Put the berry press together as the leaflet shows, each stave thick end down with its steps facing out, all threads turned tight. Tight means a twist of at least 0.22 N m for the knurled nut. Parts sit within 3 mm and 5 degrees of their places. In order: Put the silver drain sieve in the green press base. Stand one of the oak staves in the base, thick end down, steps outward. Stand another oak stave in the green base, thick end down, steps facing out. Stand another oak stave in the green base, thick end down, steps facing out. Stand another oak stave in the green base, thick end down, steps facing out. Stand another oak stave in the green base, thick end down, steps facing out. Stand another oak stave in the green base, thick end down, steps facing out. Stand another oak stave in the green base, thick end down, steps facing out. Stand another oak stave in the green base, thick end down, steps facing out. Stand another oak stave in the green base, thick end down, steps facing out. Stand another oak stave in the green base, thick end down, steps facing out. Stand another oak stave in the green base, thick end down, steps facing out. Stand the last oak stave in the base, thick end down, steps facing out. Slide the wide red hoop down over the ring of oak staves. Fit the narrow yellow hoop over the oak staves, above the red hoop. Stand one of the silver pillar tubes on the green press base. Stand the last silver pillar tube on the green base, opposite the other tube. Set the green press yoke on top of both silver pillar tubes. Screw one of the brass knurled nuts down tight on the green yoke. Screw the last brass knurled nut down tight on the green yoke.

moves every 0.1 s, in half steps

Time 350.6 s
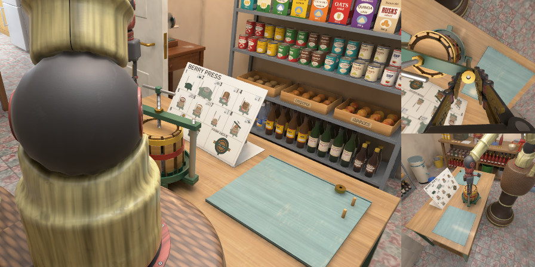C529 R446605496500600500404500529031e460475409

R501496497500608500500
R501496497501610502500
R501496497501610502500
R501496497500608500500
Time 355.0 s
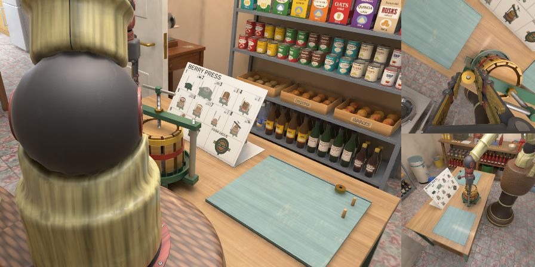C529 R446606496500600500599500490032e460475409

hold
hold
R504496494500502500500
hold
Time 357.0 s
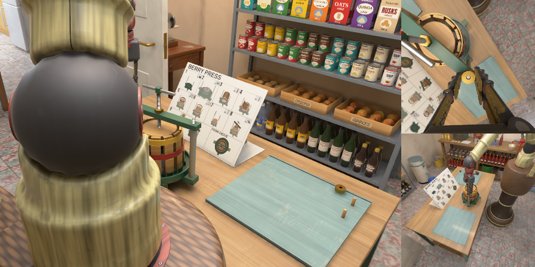C529 R446606496500600500401500489031e460475409

R501496497501608502500
R501496497500608500500
R501496497500610500500
R501496497500610500500
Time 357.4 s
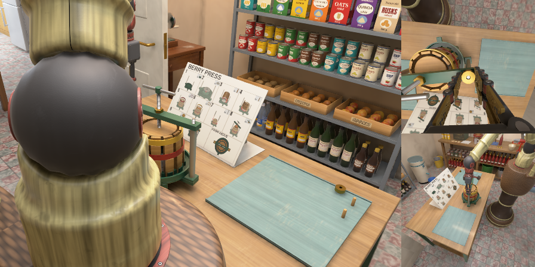C529 R446606495500600499425500566031e460476409

R501496497500608500500
R501496497502608499500
R501496497502608499500
R504496499500608500500
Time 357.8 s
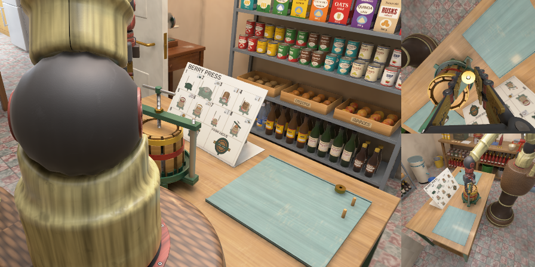C529 R446606496500600500497500600031e460476409

R504496499500608500500
R504496499500608500500
R503496497500608500510
R503496497500610500500
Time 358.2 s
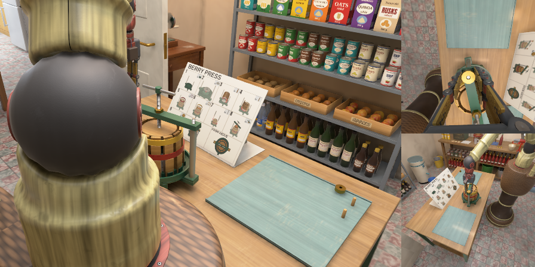C529 R446606496500600500571501570031e460476409

R503496497500602500500
R503496497500562500500
R503496497500514500500
R503494497500458500500
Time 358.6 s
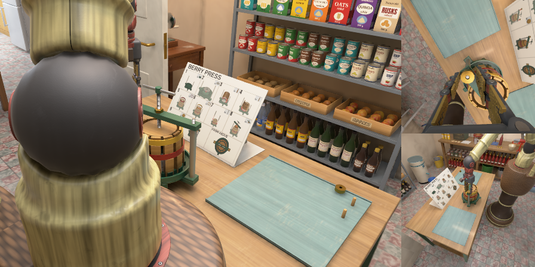C529 R446606496499600500590501544041e460475409

R500496496499412498500
R499496496501394497500
R499496496502390499500
R500496496500390500500
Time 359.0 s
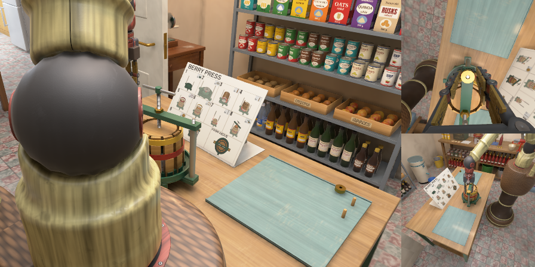C529 R446606496500600500531500595041e460475409

R500496496500392500500
R501496497500392500500
R501496497500392500500
R500496496500392500500
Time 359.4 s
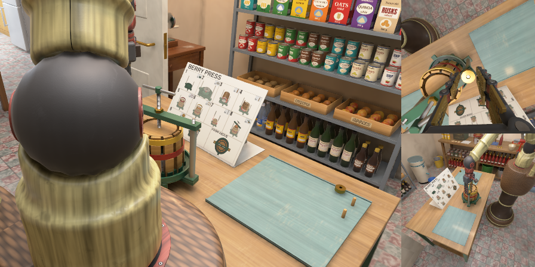C529 R446606496500600500452500588041e460475409

R500496496500390500500
R500496496500390500500
R501496497500392500500
R501496497500392500500
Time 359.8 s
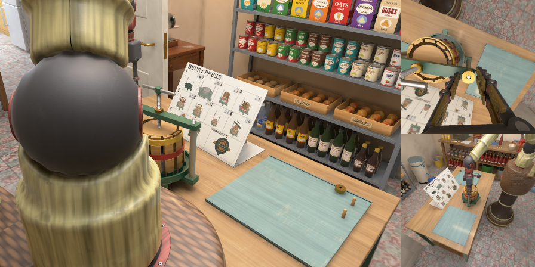C529 R446606496500600500403500523041e460476409

R501496497502392499500
R500496496502392499500
R500496496500390500500
R501494497500390500500
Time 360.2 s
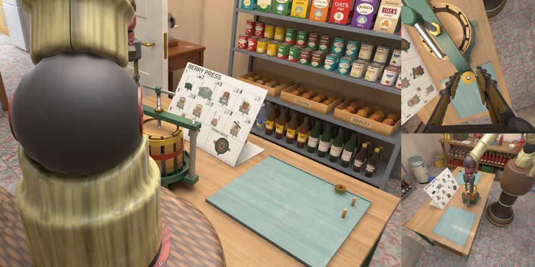C529 R446606496500600500417500444041e460475409

R501496497502392499500
R501496497502392499500
R500496496499392498481
R499494498499392498500
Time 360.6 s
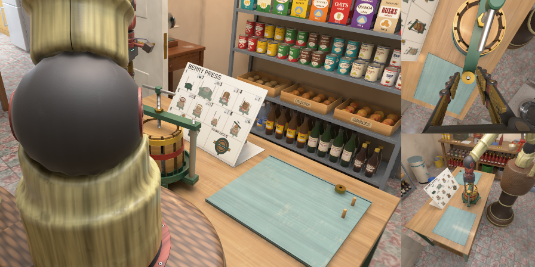C529 R446606496500600500485500401041e460475409

R499496496500398500500
R500498496501436502500
hold
R502496495500498500500
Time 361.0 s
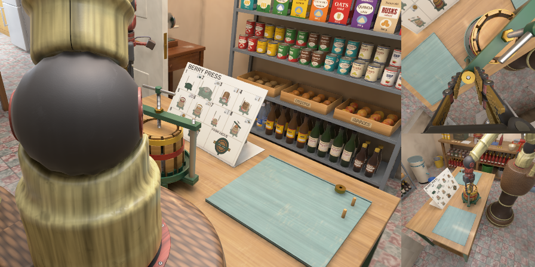C529 R446606496499600500524500403032e460475409

hold
hold
hold
R502496495500550500500
R502496495500598500500
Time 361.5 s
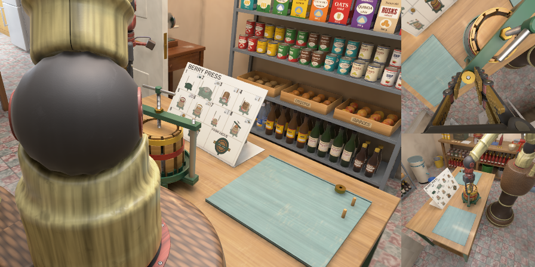C529 R446606496500600500510500400031e460475409

R500496496500616500500
R500496496500618500500
R500496496500616500500
R500496496500614500500
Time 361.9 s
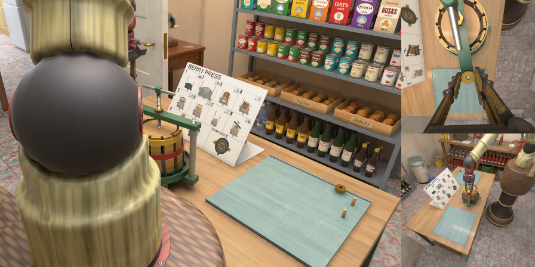C529 R446606496500600500430500429031e460475409

R500496496500616500500
R500496496500616500500
R501496497500616500500
R501496497500616500500
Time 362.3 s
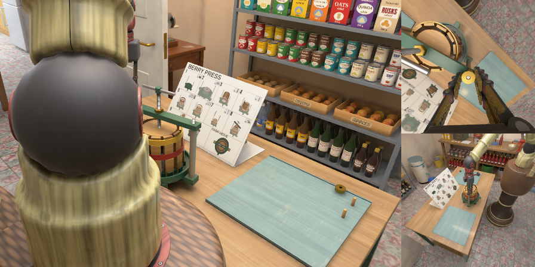C529 R446606495500600500400500509031e460475409

R501496497501614502500
R501496497501614502500
R501496497501616502500
R501496497500610500500
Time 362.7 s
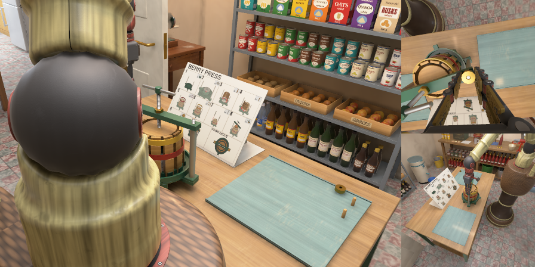C529 R446606495500600500443500582031e460476409

R503496497500578500500
R506496498502542499500
R503496497500498500500
R500496496
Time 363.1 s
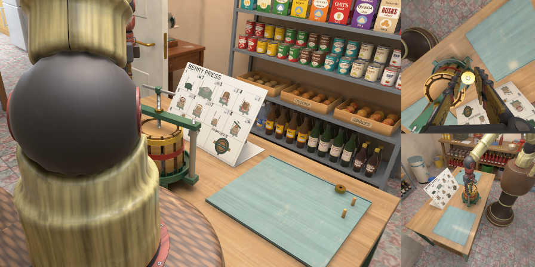C529 R446606496500600499472500596031e460476409

hold
hold
hold
R500496496500508500500
R500496496500516500500
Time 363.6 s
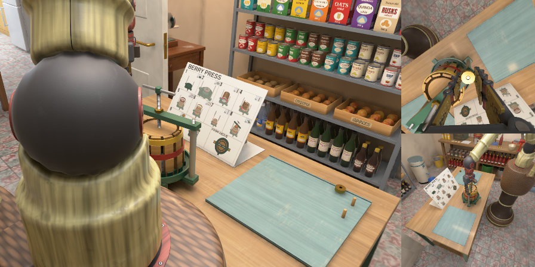C529 R446606496500600499471501596031e460476409

R500496496500522500500
R500496496500498500500
hold
hold
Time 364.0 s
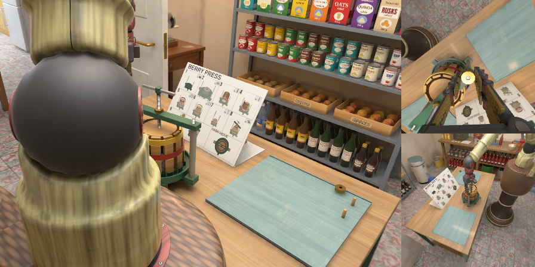C529 R446606496500600499473501596031e460476409

hold
hold
R500496496500500500515
hold
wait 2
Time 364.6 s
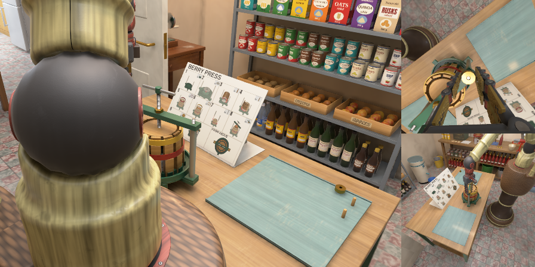C529 R446606495500600499473501596040e460476409

hold
hold
R501494497
R501484497
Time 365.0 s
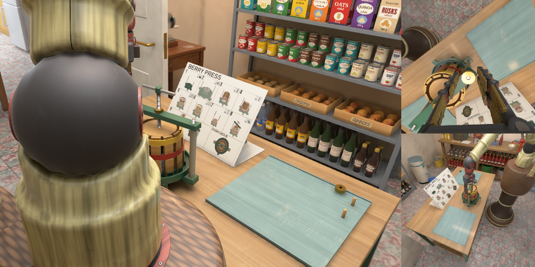C529 R446606496500600499473501596046e460476409

R501470497
R510450505
R522432513500500500503
R546420523
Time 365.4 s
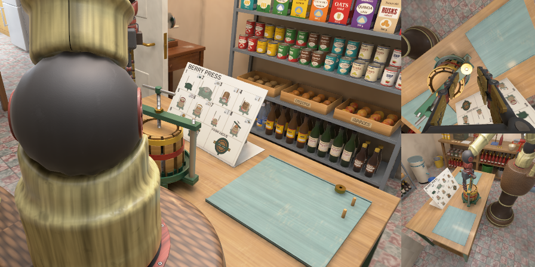C529 R449595498500600499473500596046e461472407

R571420528
R595434523500492500500
R608456513500484500500
R618482499500470500500
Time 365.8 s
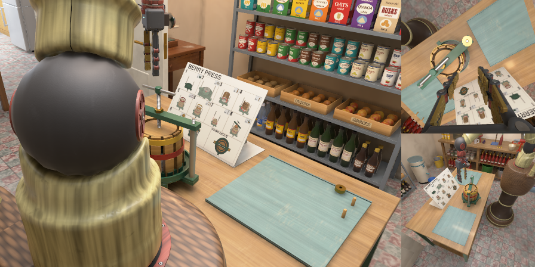C529 R470583503499600499464500593049e471469407

R624504488499458498500
R624522477501450497500
R622534471501446497500
R619544468501444497500
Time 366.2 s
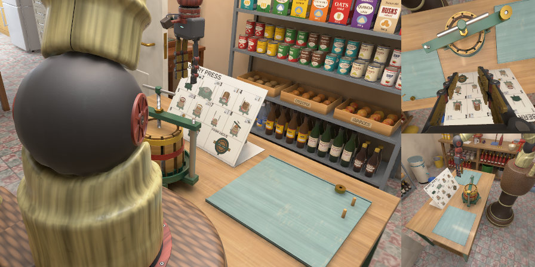C529 R497589499500600499432500573049e483469406

R615550465499444498500
R613552464499442498500
R612554462502438499500
R609556461502438499500
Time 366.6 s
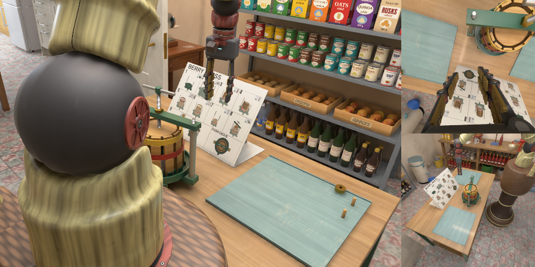C529 R522602492499600500406499535049e496474406

R609556461501438497500
R609558461501436497500
R610558463501436497500
R610558463501436497500
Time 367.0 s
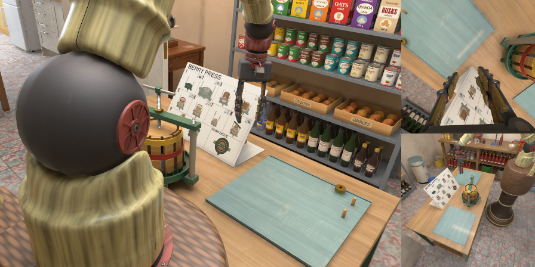C529 R547615484500600500401500488049e509481406

R609558461501436497500
R610558463501436497500
R610556463501438497500
R610556463501440497500
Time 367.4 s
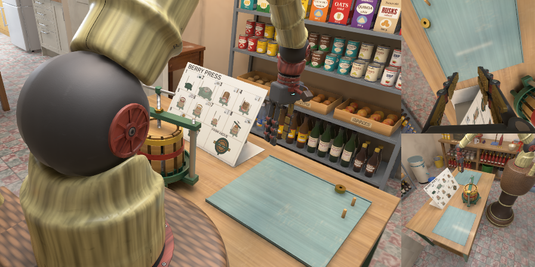C529 R571629476500600500418500443049e524492406

R611554465501440497500
R611554465499442498500
R613552466501444497500
R614552468502446499500
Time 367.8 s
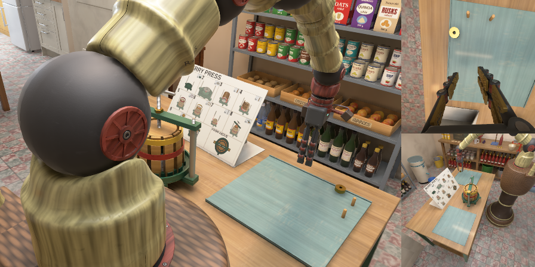C529 R596642469499600500450499414049e539508404

R615550470502450499500
R609546472501458497500
R597540475501466497500
R571528483501480497500
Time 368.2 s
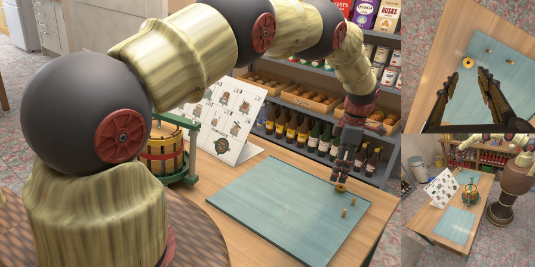C529 R619652464498600499477499403049e552529400

R541518490
R516504498
R502498499
R497494499501500497500
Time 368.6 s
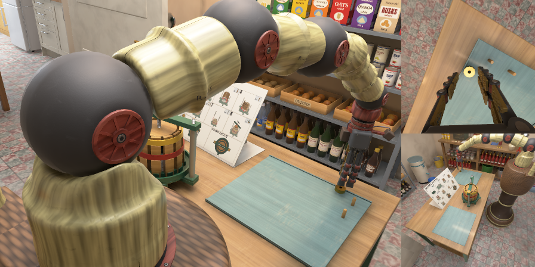C529 R623654463499600500478500402049e554536399

hold
hold
R495508498
R494520496499502498500
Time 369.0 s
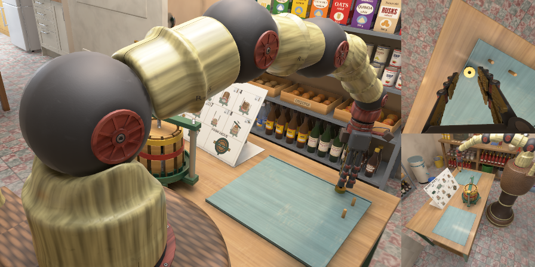C529 R623656463500600500478500402049e554537399

R493532494499504498500
R495532493
R495526493
R499514496502500499473
